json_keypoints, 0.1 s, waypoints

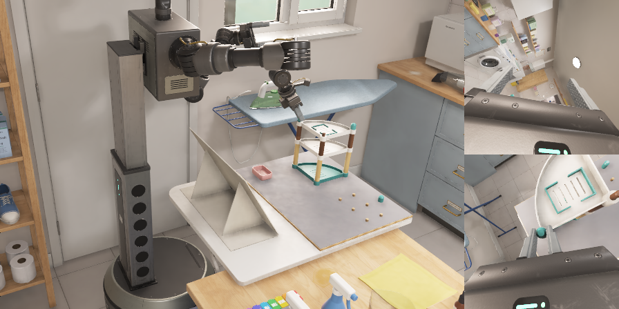R 500 -350 1149, 49 -10 -87, -21 -98 0, 20. L 521 -28 1398, 76 -62 20, -46 -29 84, 110. Base. Camera -622 -1909 2010, 41 77 -48, 89 -44 4
{"right": {"points": [441.4, -338.2, 1252.8, 504.4, -331.1, 1149.0, 496.2, -369.9, 1149.0]}, "left": {"points": [429.8, 46.2, 1374.0, 490.6, -47.1, 1452.8, 550.7, -9.4, 1343.8]}, "base": [0.0, 0.0, 0.000]}

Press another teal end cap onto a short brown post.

{"right": {"points": [441.0, -338.5, 1243.4, 502.5, -340.8, 1139.9, 498.0, -361.7, 1139.8]}, "left": {"points": [430.5, 45.8, 1373.7, 491.3, -47.8, 1452.3, 551.3, -9.9, 1343.4]}}
